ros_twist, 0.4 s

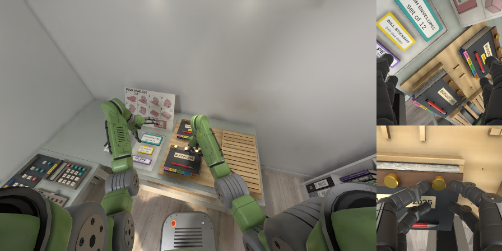R 478 -57 123, -11 2 -99, -17 -99 0, 27, tips 18 -21 147, 18 22 147, -18 21 146, -18 -21 146. L 570 240 235, 24 -28 -93, 59 -72 37, 126, tips 18 74 147, 18 -74 147, -18 -74 147, -18 74 147. Base. Camera 110 0 840, 63 -1 -77, -1 -100 0

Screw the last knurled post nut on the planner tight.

right_twist: {linear: {x: 0.010, y: -0.032, z: -0.010}, angular: {x: 0.00, y: 0.00, z: 1.93}}
right_gripper: {position: 0.016}
right_thumb: {thumb_x: 0.000, thumb_y: 0.017, thumb_z: 0.000}
right_index: {index_x: 0.000, index_y: -0.014, index_z: 0.000}
right_middle: {middle_x: 0.000, middle_y: -0.013, middle_z: 0.000}
right_ring: {ring_x: 0.000, ring_y: 0.010, ring_z: 0.000}
left_twist: {linear: {x: 0.000, y: 0.000, z: 0.000}, angular: {x: 0.00, y: 0.00, z: 0.00}}
left_gripper: {position: 0.126}
left_thumb: {thumb_x: 0.000, thumb_y: 0.000, thumb_z: 0.000}
left_index: {index_x: 0.000, index_y: 0.000, index_z: 0.000}
left_middle: {middle_x: 0.000, middle_y: 0.000, middle_z: 0.000}
left_ring: {ring_x: 0.000, ring_y: 0.000, ring_z: 0.000}
cmd_vel: {linear: {x: 0.000, y: 0.000}, angular: {z: 0.000}}
